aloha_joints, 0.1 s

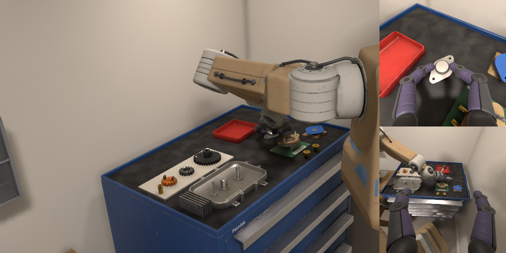R joints 156 9 -106 137 -34 -20 -90, 314 57 324, 57 65 -50, 75 -66 0, 126, tips 0 -74 146, 0 74 147. L joints 92 42 -125 97 -16 -39 -146, 580 288 17, 78 -5 -63, -7 -100 0, 29, tips 0 21 146, 0 -25 146. Torso joints 588. Base. Camera -777 462 634, 92 6 -39, 3 -99 -10
[1.608, 0.732, -2.185, 1.696, -0.280, -0.678, -2.544, 0.23, 0.000, 0.021, 0.146, 0.000, -0.025, 0.146, 2.727, 0.165, -1.848, 2.389, -0.599, -0.357, -1.572, 1.00, 0.000, -0.074, 0.146, 0.000, 0.074, 0.147, 0.588, 0.000, 0.000, 0.000]

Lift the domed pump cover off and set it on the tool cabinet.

[1.608, 0.732, -2.184, 1.696, -0.279, -0.678, -2.544, 0.25, 0.000, 0.023, 0.146, 0.000, -0.026, 0.146, 2.728, 0.165, -1.848, 2.389, -0.599, -0.357, -1.572, 1.00, 0.000, -0.074, 0.146, 0.000, 0.074, 0.147, 0.588, 0.000, 0.000, 0.000]
